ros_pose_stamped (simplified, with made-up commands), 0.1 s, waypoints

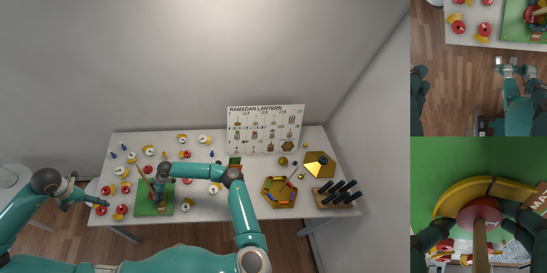R 452 164 43, -13 38 -92, -95 -31 1, 57, tips 0 -38 145, 12 36 146, -12 37 146. L 320 354 318, 0 0 -100, 0 -100 0, 126, tips 0 75 145, 12 -74 147, -12 -74 147. Base. Camera 49 -87 1112, 57 -2 -82, -6 -100 -1
right_pose: {position: {x: 0.4515, y: 0.1639, z: 0.0432}, orientation: {x: -0.791, y: 0.576, z: 0.168, w: 0.118}}
right_gripper: {position: 0.0575}
right_thumb: {thumb_x: 0.0000, thumb_y: -0.0379, thumb_z: 0.1452}
right_index: {index_x: 0.0115, index_y: 0.0361, index_z: 0.1460}
right_middle: {middle_x: -0.0115, middle_y: 0.0372, middle_z: 0.1463}
left_pose: {position: {x: 0.3196, y: 0.3544, z: 0.3179}, orientation: {x: -1.000, y: -0.001, z: 0.000, w: 0.000}}
left_gripper: {position: 0.1261}
left_thumb: {thumb_x: 0.0000, thumb_y: 0.0751, thumb_z: 0.1455}
left_index: {index_x: 0.0115, index_y: -0.0740, index_z: 0.1466}
left_middle: {middle_x: -0.0115, middle_y: -0.0740, middle_z: 0.1466}
base: {forward: 0.0000, left: 0.0000, turn_left: 0.000}

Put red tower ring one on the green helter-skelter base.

right_pose: {position: {x: 0.4527, y: 0.1600, z: 0.0537}, orientation: {x: -0.789, y: 0.580, z: 0.166, w: 0.119}}
right_gripper: {position: 0.0820}
right_thumb: {thumb_x: 0.0000, thumb_y: -0.0538, thumb_z: 0.1452}
right_index: {index_x: 0.0115, index_y: 0.0533, index_z: 0.1461}
right_middle: {middle_x: -0.0115, middle_y: 0.0523, middle_z: 0.1463}
left_pose: {position: {x: 0.3196, y: 0.3544, z: 0.3180}, orientation: {x: -1.000, y: -0.001, z: 0.000, w: 0.000}}
base: {forward: 0.0000, left: -0.0001, turn_left: 0.000}
